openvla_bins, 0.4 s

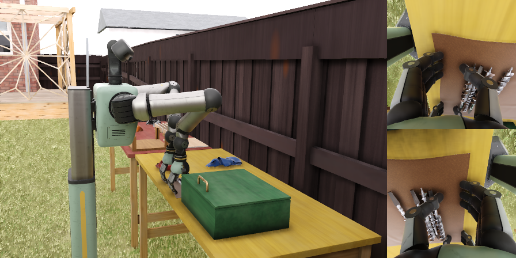R -69 299 1799, -3 99 17, -95 2 -31, 31, tips 0 -25 144, 23 24 146, 0 24 146, -23 24 146. L -124 269 1958, -4 98 17, 95 -1 31, 31, tips 0 25 145, 23 -24 147, 0 -24 147, -23 -24 147. Base. Camera 634, 1 -98 -18

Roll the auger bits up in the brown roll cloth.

129 128 129 128 128 128 49 128 131 128 128 125 128 128 124 128 128 125 128 129 129 128 128 128 128 45 128 123 127 128 131 127 128 133 127 128 131 127 128 128 128
